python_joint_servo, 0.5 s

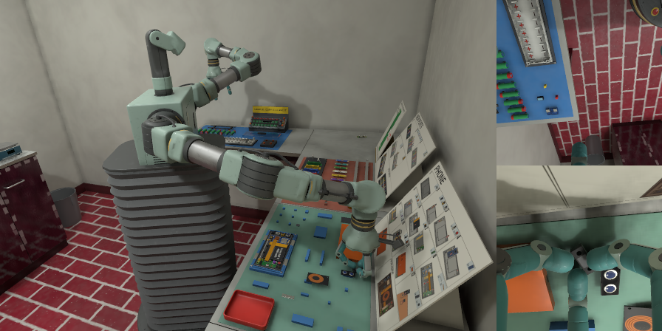R joints 85 46 -109 60 -105 82 -42, 579 -428 809, 0 0 -100, -85 -52 0, 11, tips 0 -14 132, 14 8 133, -10 4 133. L joints 109 24 63 108 21 128 86, 164 588 1122, 0 0 -100, 0 -100 0, 142, tips 0 82 147, 71 -41 147, -71 -41 147. Torso joints 348. Base. Camera 281 -1075 1450, 1 91 -42, 100 -4 -6
right.servo_j([1.492, 0.802, -1.895, 1.046, -1.831, 1.435, -0.738])
right.gripper.move(0.011)
right.move_thumb(0.000, -0.014, 0.132)
right.move_index(0.014, 0.008, 0.133)
right.move_middle(-0.010, 0.004, 0.133)
left.servo_j([1.905, 0.413, 1.097, 1.883, 0.374, 2.230, 1.505])
left.gripper.move(0.142)
left.move_thumb(0.000, 0.082, 0.147)
left.move_index(0.071, -0.041, 0.147)
left.move_middle(-0.071, -0.041, 0.147)
torso.move(0.348)
base.move(0.000, 0.000, 0.000)

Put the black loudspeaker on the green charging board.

right.servo_j([1.512, 0.811, -1.899, 1.065, -1.836, 1.451, -0.735])
right.gripper.move(0.008)
right.move_index(0.011, 0.006, 0.132)
right.move_middle(-0.009, 0.005, 0.132)
